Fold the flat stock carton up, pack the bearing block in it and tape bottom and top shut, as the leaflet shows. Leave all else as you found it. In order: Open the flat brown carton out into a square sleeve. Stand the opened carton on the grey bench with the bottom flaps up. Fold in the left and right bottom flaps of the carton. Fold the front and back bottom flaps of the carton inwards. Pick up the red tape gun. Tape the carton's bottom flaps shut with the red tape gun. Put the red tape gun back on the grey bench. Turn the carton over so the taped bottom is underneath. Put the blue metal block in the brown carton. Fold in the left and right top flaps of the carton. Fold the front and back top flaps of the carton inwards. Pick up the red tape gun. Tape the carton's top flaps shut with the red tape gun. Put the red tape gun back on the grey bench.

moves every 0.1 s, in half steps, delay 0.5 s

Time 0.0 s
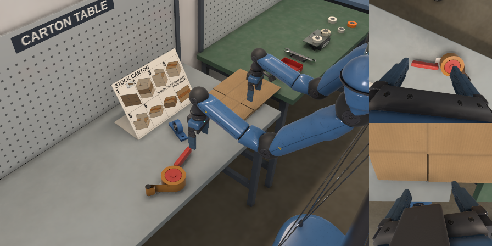C543 R581812636500600500550500586094e640762583 L508788532500600500450500414094e572754490

hold
B501499499
B505495496
B510491493
B515486490
B520482486
B523478483
B526475482
B528473480
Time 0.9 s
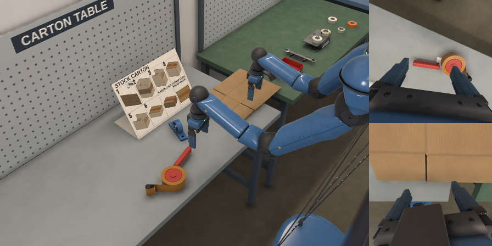C543 R582812639500600500551500586094e640762586 L508788535500600500449500414094e571754494

B530472479
B530471478
B530471478
B530472478
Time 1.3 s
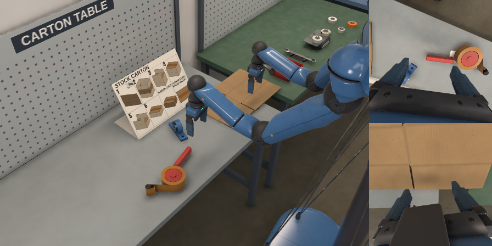C543 R585812659500600500556500583094e641762600 L506788560500600500444500417094e567754512

B528474480
R501498498 B525476482
L501498496 B522479484
B518483487
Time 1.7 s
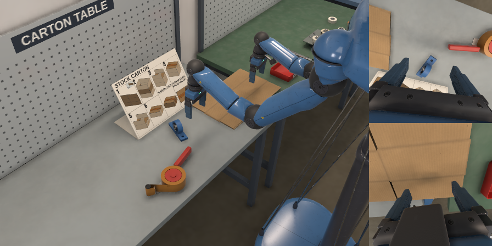C543 R591812679500600500561500579094e643762619 L506788585500600500439500421094e564754536

B514487490
B509492493
B504497497
hold
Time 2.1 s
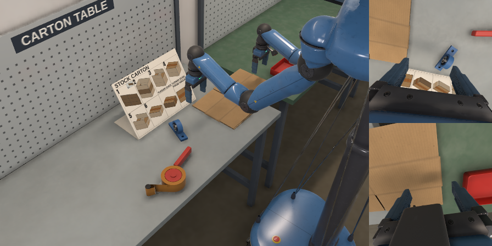C543 R597813698500600500565500576094e646762635 L507788610500600500435500424094e562754557

hold
hold
hold
hold
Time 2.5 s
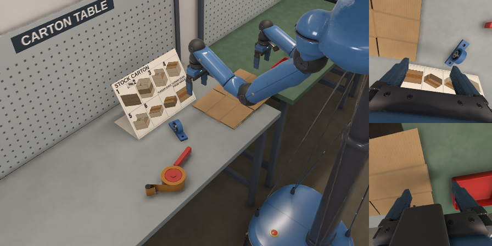C543 R600813705500600500567500574094e647762641 L507788619500600500433500426094e561754564

hold
R500508500e500508500 L500508500e500508500
R501520498e500522500 L501522498e500522500
R501532498e500534500 L501532498e500534500
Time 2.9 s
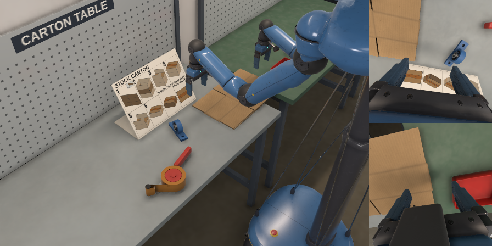C543 R600812704500600500567500574094e647762640 L507788617500600500433500426094e561754564

R500534500e500536500 L501532498e500536500
R500524500e500528500 L500524500e500526500
hold
hold
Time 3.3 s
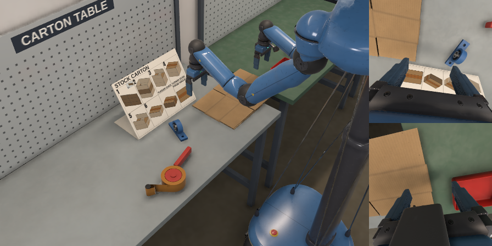C543 R600815705500600500567500574094e647764641 L507790618500600500433500426094e561756564

hold
hold
R500500500
R500500500 L502504501502492501495
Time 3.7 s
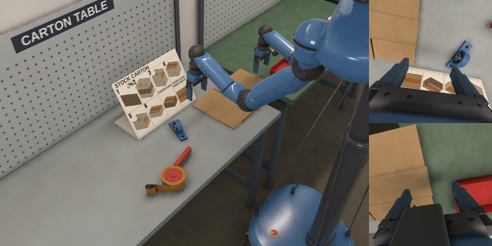C543 R600820705500600500567500574094e647770640 L507796618500600500433500426094e561762564

R499496497497500503500 L506514500509472505500
R496490492494500506500 L511522498513452506490
R497488490491500507500 L517524495508444501500
R499488491491500507500 L517524493502442494496
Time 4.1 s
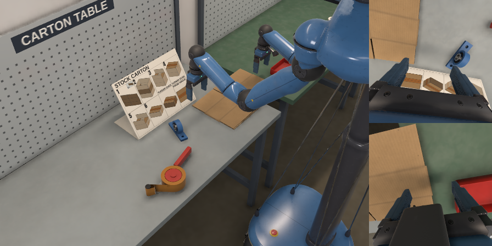C543 R600820704500600500567500574094e647770640 L507795617500600500433500426094e561762564

R498490493492500506500 L517524493499442491500
R496490494492500506500 L517526493499444491495
R496490494491502507500 L517526493499444491500
R498490493493502508500 L519526494499442491495
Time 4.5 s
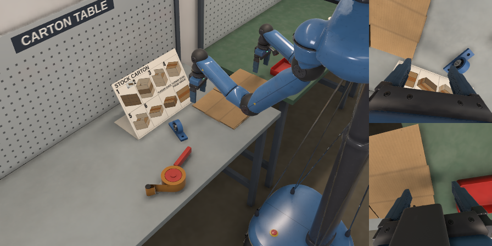C543 R599818703496600496567506574094e647770641 L510800617497600506459504409084e565766560

R499488491494500506500 L519524494498442493500
R497488490494498506500 L517524493498442493495
R496488492493500508500 L517524493500442494500
R496490492491500507500 L517526495499444496496
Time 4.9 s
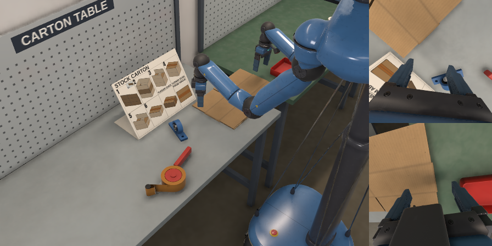C543 R598816702491599489567514573094e648769642 L513805616501600504502504400075e567768558

R498494493492500506500 L517528495499446496500
R498506495494500506500 L515538494499450496500
R499540496 L508558496501468496500
R501560498 L505568498501486498500
